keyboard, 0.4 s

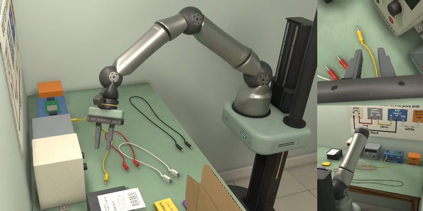R -154 652 916, -8 87 -49, -99 0 15, 26. Base. Camera 743, 2 48 88, 100 -4 0

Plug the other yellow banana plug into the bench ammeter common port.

> d18 f20 s31 k1 q7
